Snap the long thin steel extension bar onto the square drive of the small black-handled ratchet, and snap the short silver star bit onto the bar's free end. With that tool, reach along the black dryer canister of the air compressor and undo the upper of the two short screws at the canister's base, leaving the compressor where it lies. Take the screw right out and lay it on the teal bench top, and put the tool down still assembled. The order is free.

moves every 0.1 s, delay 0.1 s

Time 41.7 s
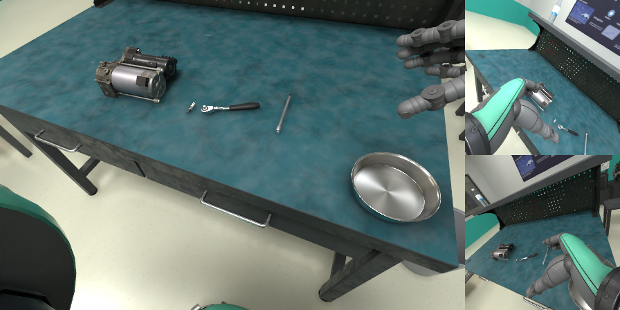C552 R546542309421552533538499593096t515488623i521606624m504606625r487607622l472604602e590590225 L412531338576548543553492416096t515512623i521394624m504394625r487393622l472396602e393580254 E524544

hold
R500503500 L500502500e502504503
R500510501e506507499 L501509501e504512508
R501518501499500500500e510514500 L501518502499500500500e506521512
R501524502e510520500 L501524502e507527512
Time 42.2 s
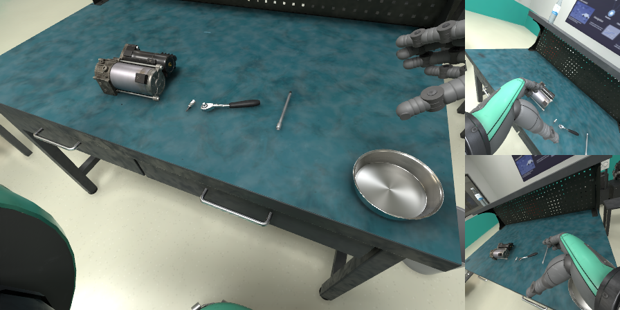C553 R545543308421552532538499593096t515488623i521606624m504606625r487607622l472604602e592589223 L412531337576549543553491416096t515512623i521394624m504394625r487393622l472396602e394581256 E524544

R501528502e508523497 L501527502e509530510
R500525500e508523500 L500524500e507527510
R500521499500500501500e508522504 L500521499e504525510
R500520499e509522506 L500520500e503524511
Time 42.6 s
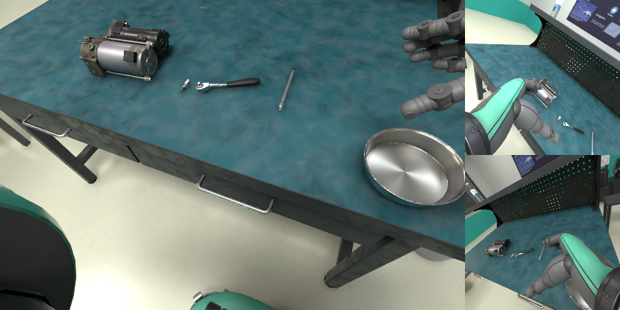C555 R543543304421552532537500593096t515488623i521606624m504606625r487607622l472604602e592586218 L409531333576549543554491416096t515512623i521394624m504394625r487393622l472396602e395581254 E524544

R500520500e509521507 L500520500e503524511
R500519501e514517505 L500519499e503524511
R501525503499499500500e514518502 L500519499e503523512
R502527504498499501500e509522505 L499515498e501521514
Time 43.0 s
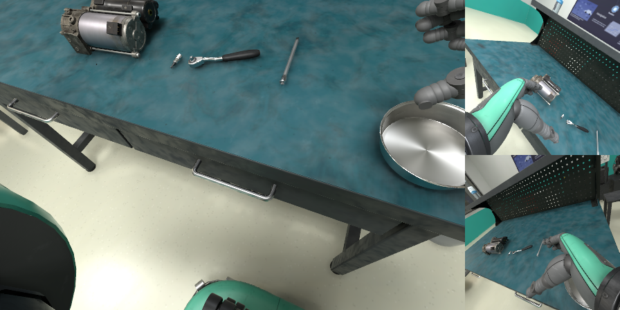C558 R541540299420552532537500593096t515488623i521606624m504606625r487607622l472604602e595583215 L407527327575549544554491416096t515512623i521394624m504394625r487393622l472396602e394579252 E524544

R502519504498500501500e505520511 L499508498501500500500e498515515
L499501498e499506510
hold
hold
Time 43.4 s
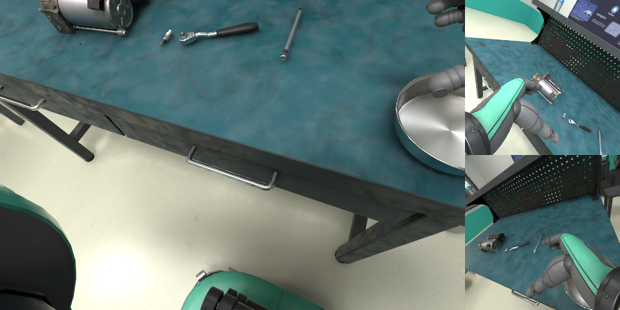C560 R539538297420552530536503593096t515488623i521606624m504606625r487607622l472604602e596581215 L404522322575549545555492417096t515512623i521394624m504394625r487393622l472396602e392577253 E524544

hold
L501501501
hold
Li499500500m500513500r500505501
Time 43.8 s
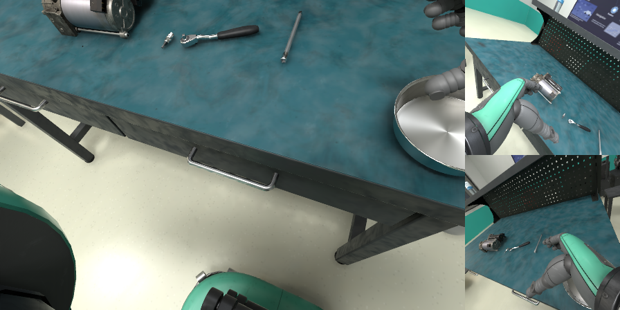C560 R540538297420552530536503593096t515488623i521606624m504606625r487607622l472604602e596582215 L405522322575549544555492417096t515512623i521394624m504394625r487393622l472396602e393578254 E524544

Li496500500m500539491r500528499l501515506
Li495500500m501557468r501560478l505546502
Li495500500m502548453r502560452l507564478
Lm502525459r503536447l506549454
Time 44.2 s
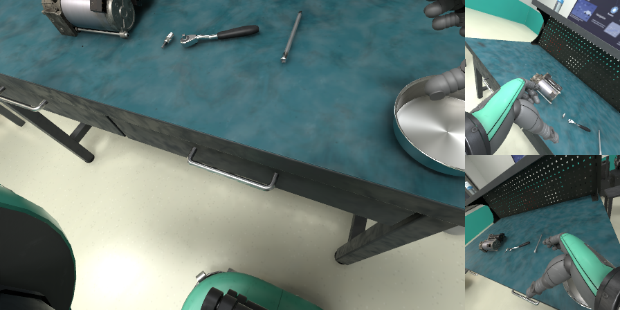C560 R540538297420552530536503593096t515488623i521606624m504606625r487607622l472604602e596582215 L405522322575549545555492417078t515512623i517395624m505443607r486439613l474426609e393578254 E524544

Lr502509465l503521458
Lm501501492l500500478
Lm500500498l500499493
Lr500500499l500499497
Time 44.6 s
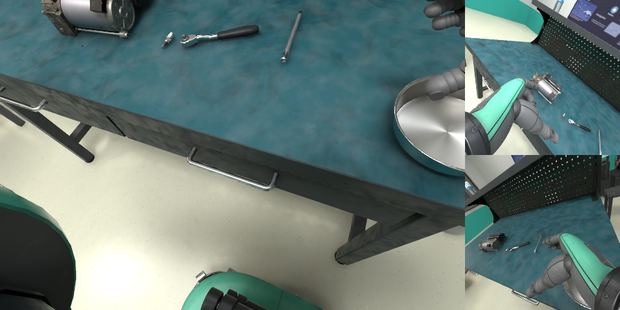C560 R540538297420552530536503593096t515488623i521606624m504606625r487607622l472604602e596582215 L405522322575549544555492417072t515512623i515395624m506457574r490460567l478461562e393578254 E524544

Rm500497500 Lr500500499l501500498
Ri498500500m500480498r500487501l500497502 Ll501500498
Ri496500500m500453483r500460494l502476507 Ll501500499
Ri495500500m502443459r502439468l506444494
Rm502459454r503448450l507438465
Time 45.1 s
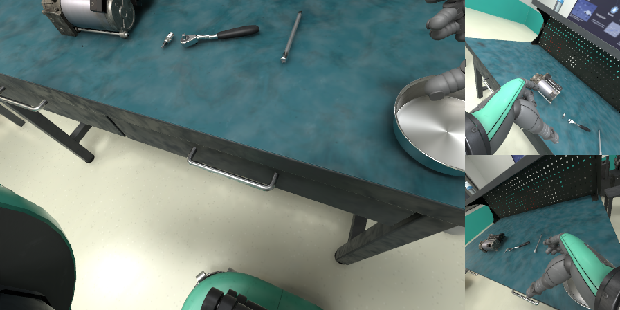C560 R540538297420552530536503593080t515488623i518606624m504561609r487566615l474578609e596582215 L405522322575549544555492417072t515512623i515395624m506457574r490460566l479461560e393578254 E524544

Ri498500500m502483466r502474452l505460454
Rr501494473l502489463
Rm500499495r500500490l500500487
Rm500500498l501500497
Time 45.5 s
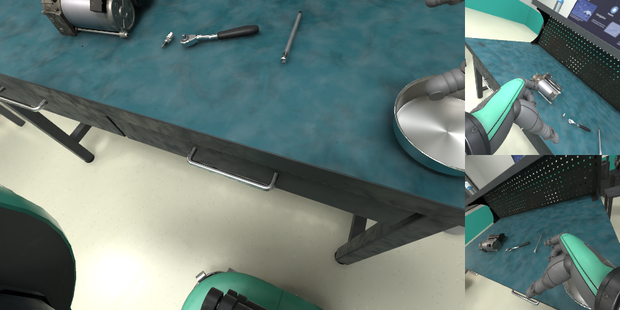C560 R540538297420552530536503593072t515488623i516605624m506543575r490540567l479538562e596582215 L405522322575549544555492417072t515512623i515395624m506457574r490460566l479461560e393578254 E524544

Rl501500498 E499497
Rl500501497 E496478
E491448
E486418
E482401
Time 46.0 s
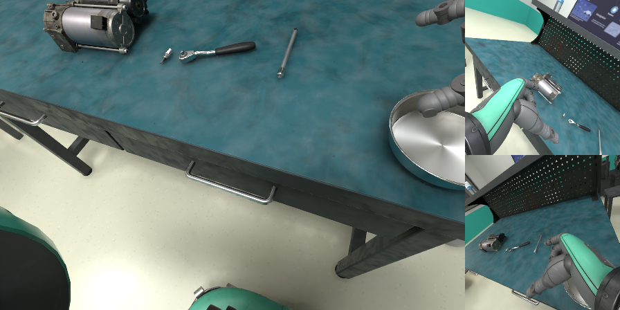C556 R538540297419552529535503594072t515488623i516605624m506544574r490540566l479539560e596583215 L403524320575549546556492417072t515512623i515395624m506457574r490460566l479461560e392579251 E523539

E483405
E488431
hold
hold
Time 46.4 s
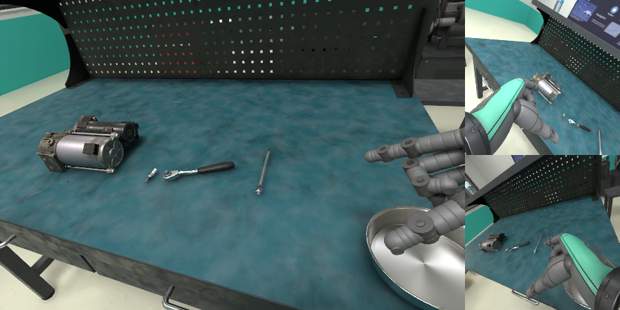C534 R533547295417552523528503596072t515488623i516605624m506544574r490540566l478539560e596591218 L396531308571549551561492421072t515512623i515395624m506457574r490460566l479461560e390587239 E519516

hold
hold
hold
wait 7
L501500501500501500500
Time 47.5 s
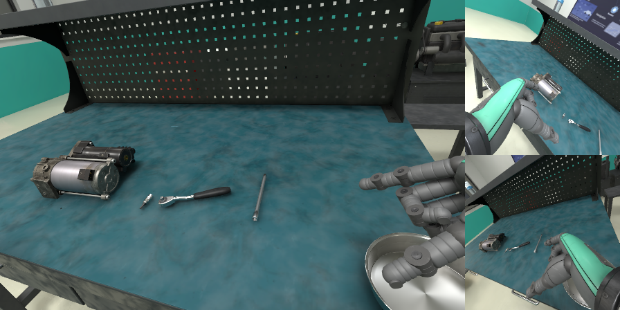C531 R532549295417552522528503596072t515488623i516605624m506544574r490540566l478539560e596592218 L395532307571549551562492422072t515512623i515395624m506457574r490460566l479461560e390588238 E519513

L503500503
L505500506500502500500e500500506
L508500509500503500500e501500510
L512500512500504500500e501500512
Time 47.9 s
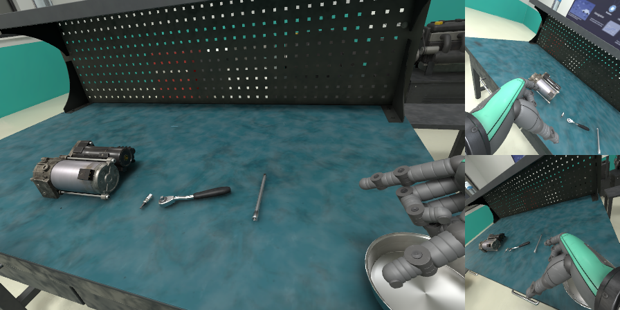C531 R532548295417552522528503596072t515488623i516605624m506544574r490540566l478539560e596592218 L398532310572549549559492420072t515512623i515395624m506457574r490460566l479461560e390588240 E519513

L515499515500505500500e501499513
L518499517500506500500e502499515
L521499518500506501500e502498518
L524499519500507502500e503497520
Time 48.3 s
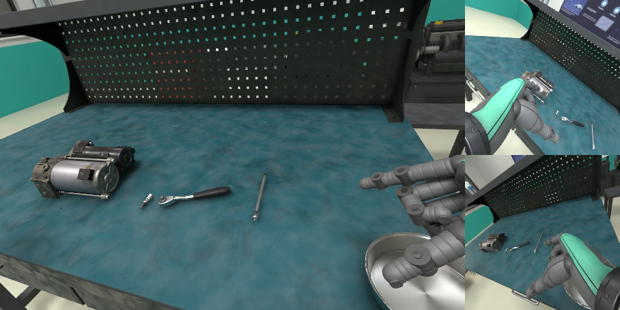C531 R532548295417552522528503596072t515488623i516605624m506544574r490540566l478539560e596592218 L404532316576549543553492416072t515512623i515395624m506457574r490460566l479461560e391587245 E519513

L528498521500508502500e503496521
L531497521500508503500e503494522
L534497521500508504500e504494524
L537495520500509504500e504492525
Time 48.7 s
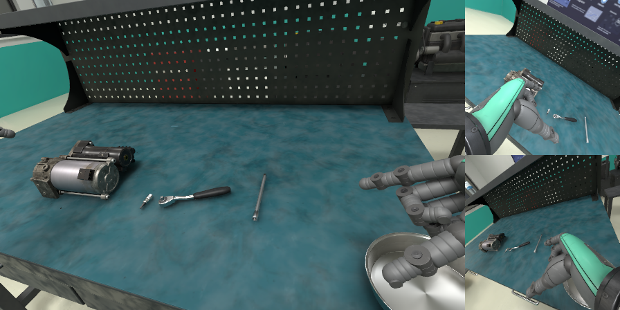C531 R532548295417552522528503596072t515488623i516605624m506544574r490540566l478539560e596592218 L417532324578553534543494410072t515512623i515395624m506457574r490460566l479461560e392585254 E519513

L539495520500509505500e504490525
L541496518501508507500e504489525
L542497516501508508500e505488524
L543497515501508508500e505486524
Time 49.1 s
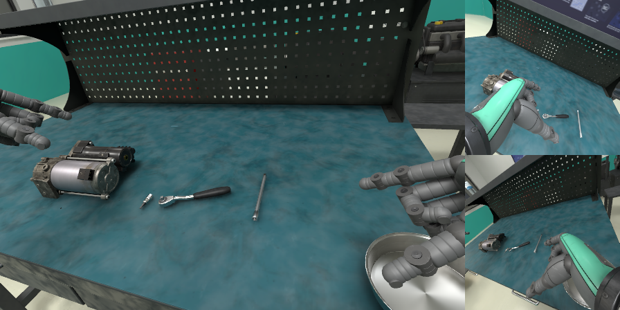C531 R532548295417552522528503596072t515488623i516605624m506544574r490540566l478539560e596592218 L435530332576560524531497405072t515512623i515395624m506457574r490460566l479461560e393581265 E519513

L543498513501507509500e505484523
L542500511502507510500e504483521
L540502510502506511500e504482520
L538504509502505512500e504481519
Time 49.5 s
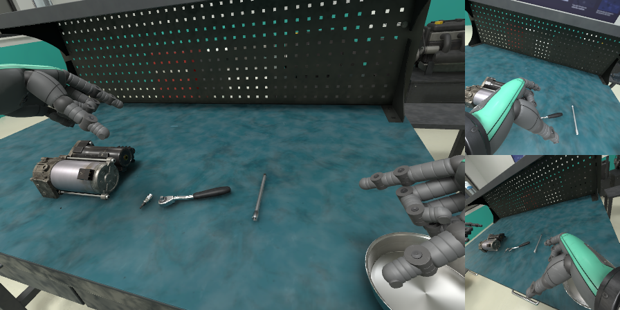C531 R532548295417552522528503596072t515488623i516605624m506544574r490540566l478539560e596592218 L453530338569571516521503402072t515512623i515395624m506457574r490460566l479461560e395573275 E519513

L535506507502504513500e503479517
L531508507502504513500e502479514
L527510507502503513500e501479512
L523512507503502514500e501479510
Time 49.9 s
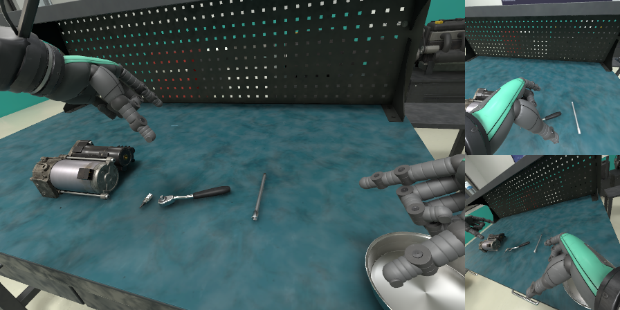C531 R532548295417552522528503596072t515488623i516605624m506544574r490540566l478539560e596592218 L468535341552584514513509401072t515512623i515395624m506457574r490460566l479461560e396562284 E519513

L518513507503500514500e500480508
L514514507503500513500e499480506
L509516508502499513500e497481504
L504516509502498513500e496481502
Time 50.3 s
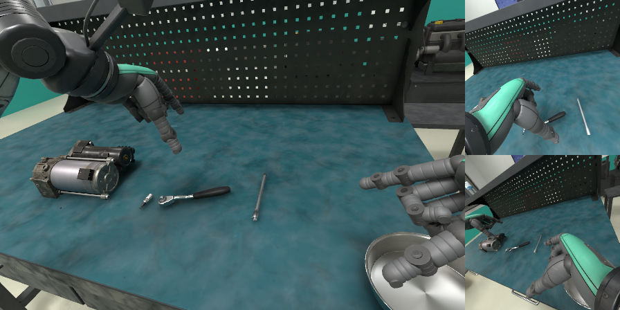C531 R532548295417552522528503596072t515488623i516605624m506544574r490540566l478539560e596592218 L473541344536592517510515402072t515512623i515395624m506457574r490460566l479461560e396555286 E519513

L500516509502498512500e497483501
L497516508502498511500e497485500
L494516508502497511500e496486499
L492514508502497510500e496486498
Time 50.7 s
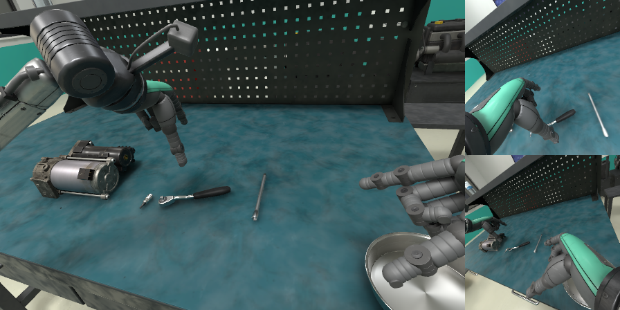C531 R532548295417552522528503596072t515488623i516605624m506544574r490540566l478539560e596592218 L472548349518596521511519402072t515512623i515395624m506457574r490460566l479461560e395548287 E519513

L491513508502497509500e495487497
L489513507501497509500e495489497
L488512506501497508500e498491498
L489510506501497507500e496492497
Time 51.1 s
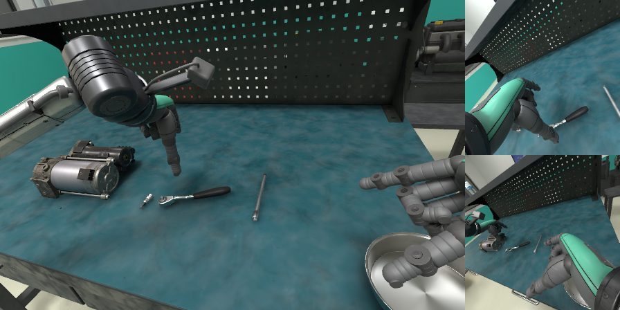C531 R532548295417552522528503596072t515488623i516605624m506544574r490540566l478539560e596592218 L467554352503597523512523403072t515512623i515395624m506457574r490460566l479461560e393542286 E519513

L490509505501498506500e497492497
L490507504501498505500e497495497
L491506503500498504500e498497498
L493505503500498503500e497497498
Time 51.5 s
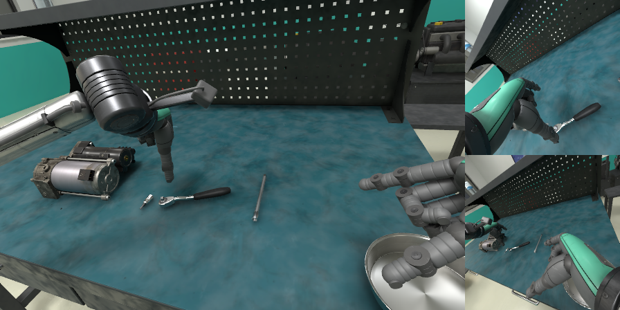C531 R532549295417552522527503596072t515488623i516605624m506544574r490540566l478539560e596592218 L462559355493597525514525404072t515512623i515395624m506457574r490460566l479461560e392539285 E519513

L495504502500499502500
L497502501
L498500500500500501500
hold
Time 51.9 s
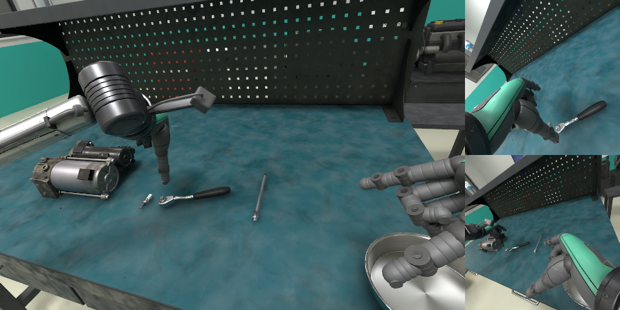C531 R532548295417552522528503596072t515488623i516605624m506544574r490540566l478539560e596592218 L460560355491597524514525404072t515512623i515395624m506457574r490460566l479461560e392538285 E519513

hold
hold
R504498501501501498500t500502500i500499500 L501504500499500500500t500498501i500506502
R509496503501502496500t500507502i499493502 L501510500497499499500t500493502i500513502
R515494505502504493500t500512501i499489501 L500518500494499498500t500488501i500516498
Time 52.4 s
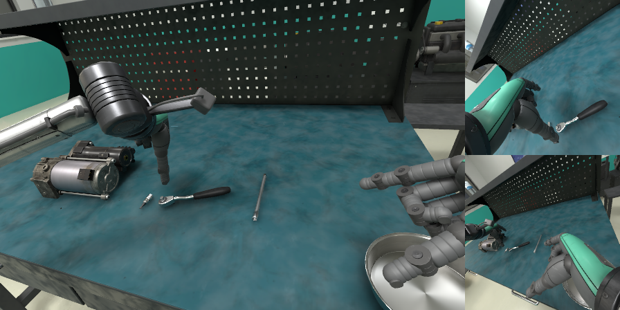C531 R533548295418552523528502596071t515488623i516605624m506544574r490540566l478539560e596591218 L460560355491597524514525404071t515512623i515396624m506457574r490460566l479461560e392539285 E519513

R521492507503505491500t500514500i500485499 L500525501491500498500t500487501i500512496
R525491508504506489500t500512497i500488495 L499530501489500498500t500490500i500509490
R526491509504507488500t500509492i500489488 L500531501489499498500i501510484
R526490509504507488500t500511485i501488484 L500530501491499499500t500498497i501511487
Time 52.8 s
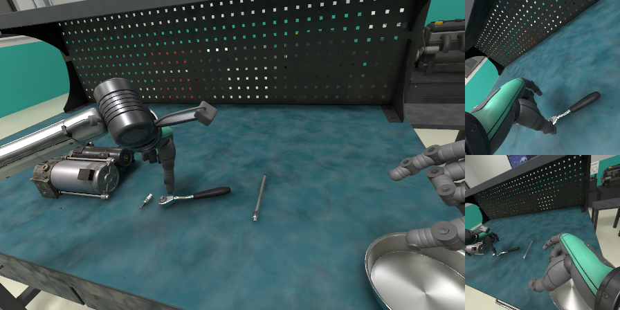C531 R542545298427561531534494594048t515503624i515589624m506544574r490540566l478539560e601586220 L460571355493599512515513402047t515497626i515414621m506457574r490460566l479461560e392541285 E519513

R526490509504507488500t500510485i501489487 L500526500493500499500t500494492i501510492
R526490509504507488500t501511489i501497493 L499519500495500499500t500489483i501510498e500501500
R526490508505507488500t500505495i500498498 L499513500t501489484i501505500
R526491508505507488500i500498500 L500507500t501490489i501505500
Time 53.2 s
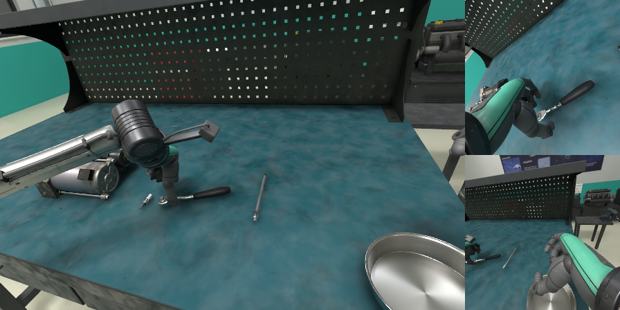C531 R556541303445572543542480588027t516518607i516576607m506544574r490540566l478539560e607578220 L460583355495600500516500401029t516487614i517429608m506457574r490460566l479461560e393543286 E519513

R526491509504507488500t500501500i500498500 L500504500t501491496
R525490509504507488500t501507498i501493498m500500498r500500498l501500498 L500502500
R525491509504507488500t500501500i500498500m501500500r500500499l501500500 Lt500495498i501508497m500500498r500500499l500500499
R524492509504506489500t501506499i501494499m500500498r500500498l500500499 Lt500502500i500501500m500499500r500501500l500501500
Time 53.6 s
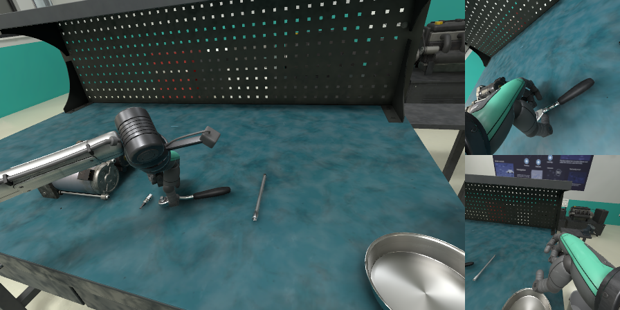C531 R566538307462577551546468583023t516520606i517573607m506544574r490540566l479539559e610574219 L460585355495600500516501401019t517478607i517432608m506457574r490460566l479461560e393543286 E519513

R523492508504506490500t500498501i499503501m500500501r500500501l500500501 Lt501497500i500499500m500499500r500500501l500501500
R517494506503505492500 Lt501494499i501503499m500500499r500500499l500500499
R510496504502503495500 Lt501485495i502512494m500500497r500500497l501500498
R505498502t500498500m500500501 Lt500499500i500499501m500501500r500499500l500499500
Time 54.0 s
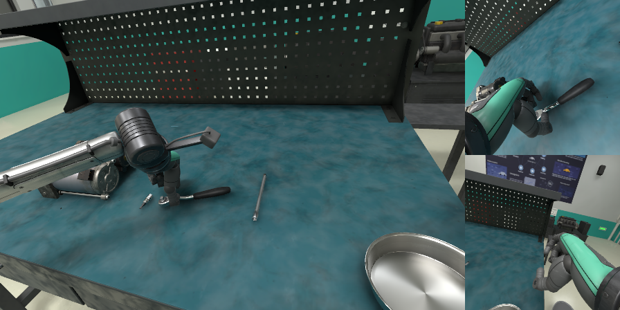C531 R577535311479579558547456577022t516522606i517573607m506544574r490540566l479539559e613570218 L460585355495600500516501401012t517473606i518436606m506456573r490460566l478461559e393543286 E519513

R502499500501501499500 Li499494502m500500502r500500501
Li498491504m500500502
Li499496501m500500501
hold
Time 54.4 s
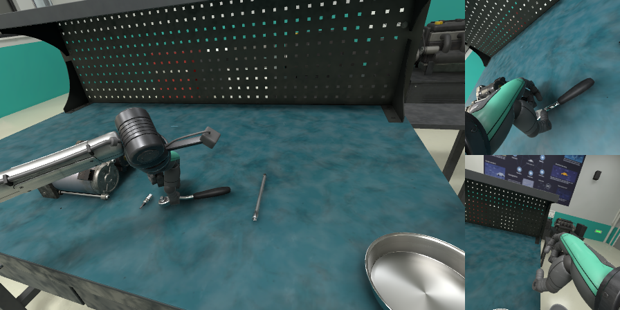C531 R578534311481578559547455576023t517520606i516574607m506544574r490540566l479539560e613570218 L460585355495600500516501401013t517473606i518434607m506456574r490460566l478461559e393543286 E519513

hold
L501500500
L503502500
L504504500
L504504500
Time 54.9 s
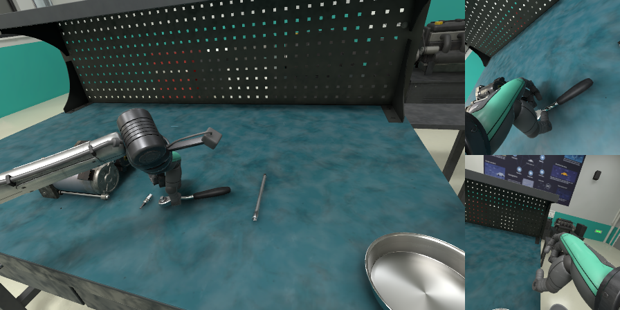C531 R578534311481578559547455576023t517520606i516574607m506544574r490540566l479539560e613570218 L461585355495600500516501401014t517474606i517432608m506457574r490460566l478461559e394543286 E519513

L504503500499499500500
L504503500
L504503500
L504503501
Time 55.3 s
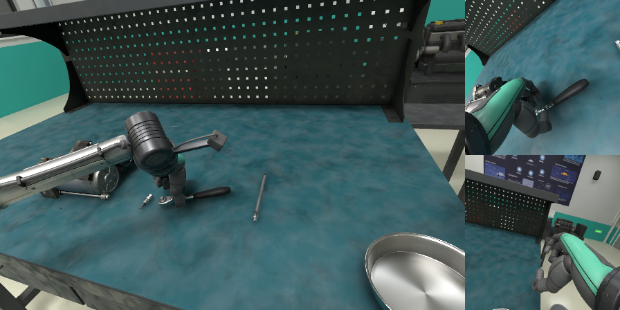C531 R578534311481578559547455576023t517520606i516574607m506544574r490540566l479539560e613570218 L462587355495600499517500402014t517474606i517432608m506457574r490460566l478461559e395544288 E519513

L504504501
L505504500
L504504500
L501504500
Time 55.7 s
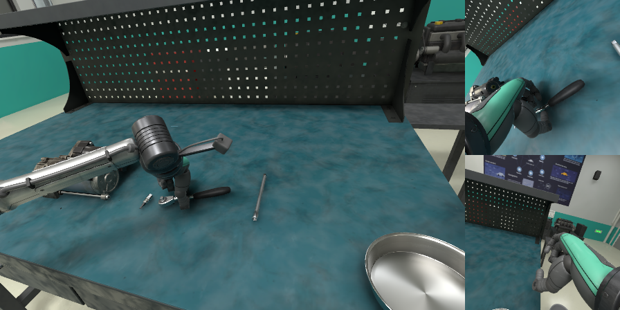C531 R578534311481578559547455576023t517520606i516574607m506544574r490540566l479539560e613570218 L465589356495600499517500402014t517474606i517432608m506457574r490460566l478461559e397545289 E519513

L500505500
L500505500
L500505500
L500500500
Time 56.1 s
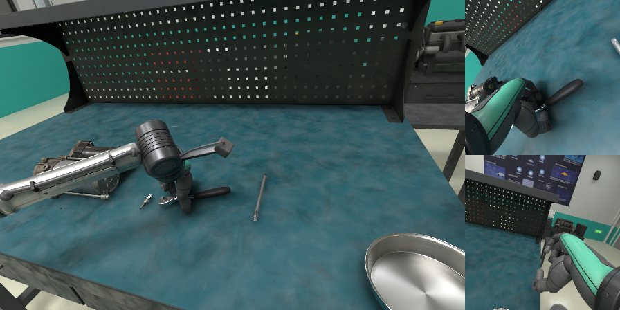C531 R578534311481578559547455576023t517520606i516574607m506544574r490540566l479539560e613570218 L465591356495600499517500402014t517474606i517433607m506457574r490460566l478461559e397546289 E519513

L500499499
hold
hold
hold
Li500500501
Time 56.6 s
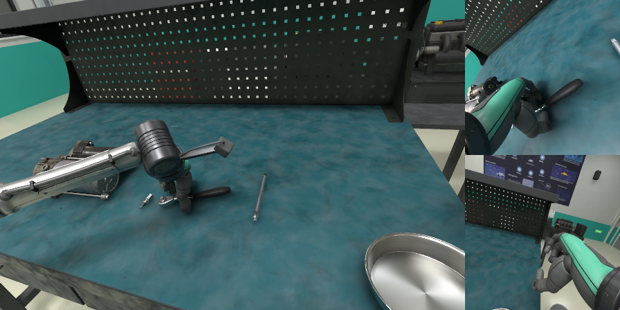C531 R578534311481578559547455576023t517520606i516574607m506544574r490540566l479539560e613570218 L465590356495600499517500401014t517474606i517433608m506457574r490460566l478461559e397546289 E519513

hold
L500501499
L500502499500499500500t500498500i500501500
Lt500495500i500505500
L500502499500500500500
Li500505500
Lt500498500i500504501
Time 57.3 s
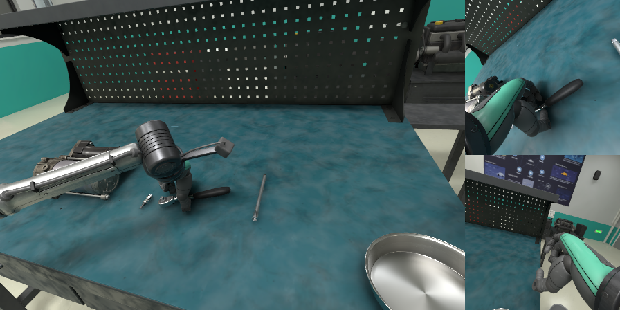C531 R578534311481578559547455576023t517520606i516574607m506544574r490540566l479539560e613570218 L465590356495600499518500402009t517470606i518436607m506457574r490460566l478461559e397546289 E519513

L500502499i500504501
Lt500498500i500504501
Lt500497500i500505500
Lt500497500i500505500
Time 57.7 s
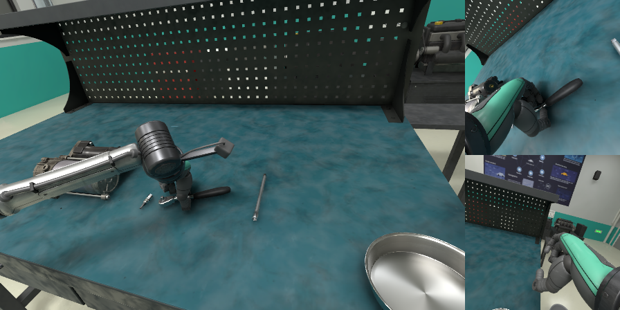C531 R578534311481578559547455576023t517520606i516574607m506544574r490540566l479539560e613570218 L465590356495600500518501402005t517468607i518440608m506457574r490460566l478461559e397546289 E519513

Lt500497500i500505500
Lt500502500i500504501
Li500504501
Lt501497498i501503498
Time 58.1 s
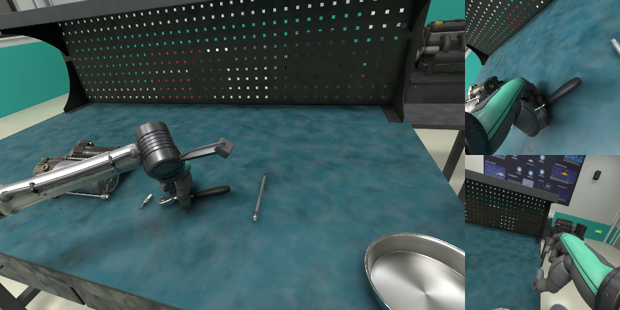C531 R578534311481578559547455576023t517520606i516574607m506544574r490540566l479539560e613570218 L465590356495600500518501402001t517466607i519444608m506457574r490460566l478461559e397546289 E519513

Lt502489495i502508495m500500497r500500497l501500498
Lt502484491i503512491
Lm500500497r500500497l501500497
Lt501486493i502513493m500500497r500500497
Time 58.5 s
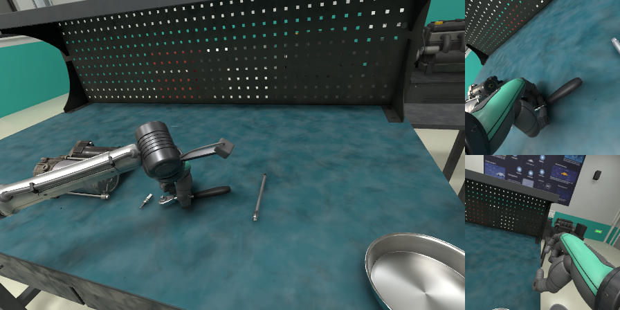C531 R578534311481578559547455576023t517520606i516574607m506544574r490540566l479539560e613570218 L465591355495600500518500402000t518464605i519446606m506457571r490460564l479461558e397546289 E519513

Lm500500497r500500497l501500498
Li502512494m500500497r500500497l501500498
Lm500500497r500500497l500500498
L500498500
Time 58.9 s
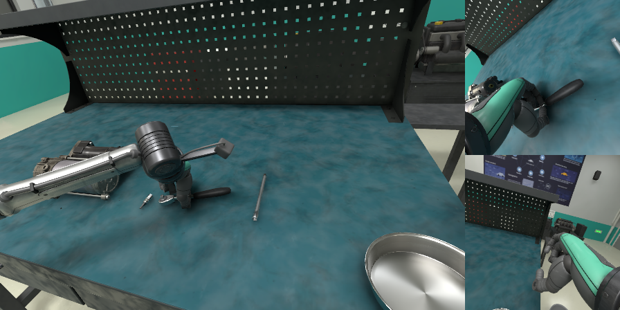C531 R578534311481578559547455576023t517520606i516574607m506544574r490540566l479539560e613570218 L465591356495600500518500402000t517464606i519446606m506457568r490460561l479461555e397546289 E519513

L501494499m500500497r500499497l500500498
L501486500
L502479500
L509479498500503500500i502513492m500499498r499499499l500499499
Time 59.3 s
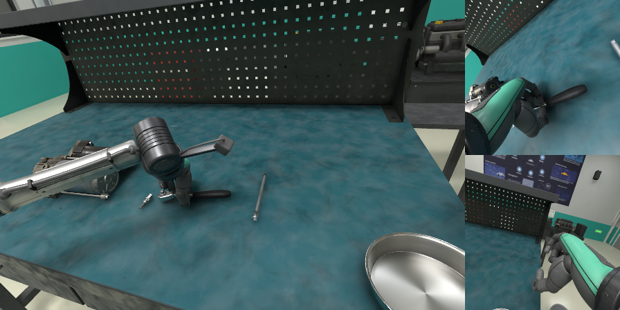C531 R578534311481578559547455576023t517520606i516574607m506544574r490540566l479539560e613570218 L465588355495600499518500402000t516464606i520446607m506457565r490460558l479460553e397545289 E519513

L519483496500507500500
L532489495500511500500
L541495493500513500500t504487492m500499499r500499499l500499499
L547498492500515500500e524500516
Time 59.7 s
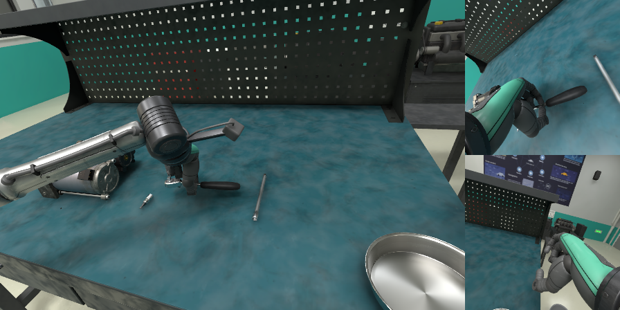C531 R578534311481578559547455576023t517520606i516574607m506544574r490540566l479539560e613570218 L475581354495600500506500400000t516464606i519446607m506456563r490459557l478459552e403545294 E519513

L548499491500516500500e524499515
L548499491500516499500e526501514
L548500491500516499500e527502513
L548499491501516499500e529502512
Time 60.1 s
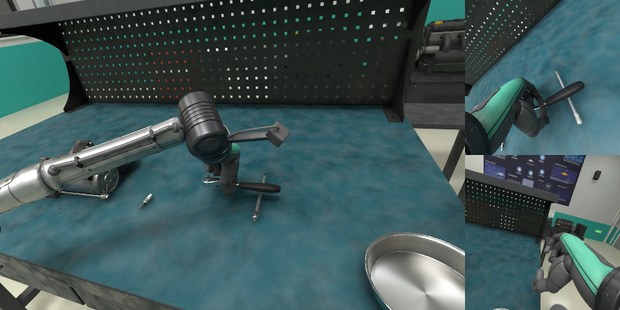C531 R578534311481578559547455576023t517520606i516574607m506544574r490540566l479539560e613570218 L493581350495600501485500401000t518464605i519446607m506455563r490458556l478459551e411545299 E519513

L548499491501516500500e530502511
L548499491500516499500e531501510
L548500491500516499500e531501509
L543502493501514499500e529501507
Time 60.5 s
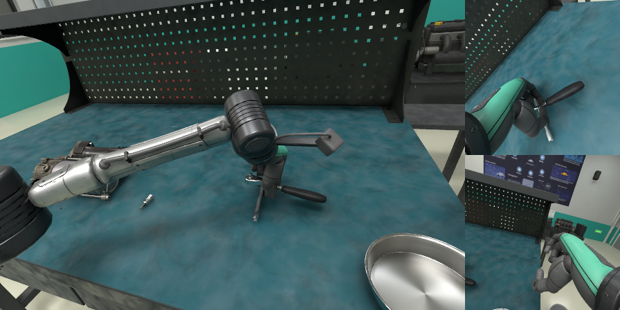C531 R578534311481578559547455576023t517520606i516574607m506544574r490540566l479539560e613570218 L515581347495600502462500408000t518464605i519446607m506455563r490458556l478459551e425545304 E519513

L536505494500512499500
L525511495500508499500
L513517497500504499500
L505517499
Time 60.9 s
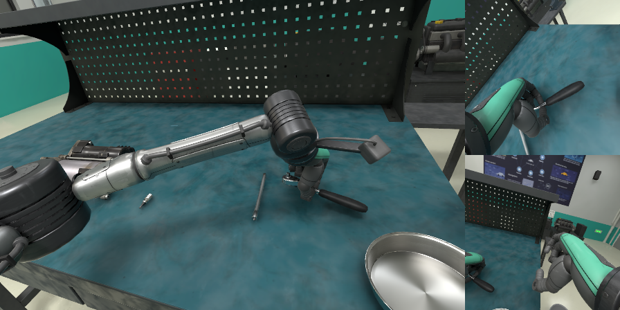C531 R578534311481578559547455576023t517520606i516574607m506544574r490540566l479539560e613570218 L530583344495600503446500416000t518464605i519446607m506455563r490458556l478459551e436546306 E519513

L501514499
L499510499501500500500t501486493i503514491r500499500
L499505500t500488494i502512492
L499504500t500495498i501505497
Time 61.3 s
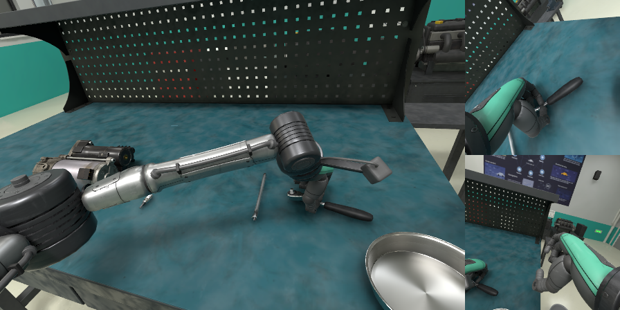C531 R578534311481578559547455576023t517520606i516574607m506544574r490540566l479539560e613570218 L532589344496600503445501417000t519463605i519446607m506455563r490458556l478459551e436549306 E519513

Lt500501500i499500500r500501500
Lt500502500i499499500r500501500
Lt500502500i499498500
Lt500503501i500498500
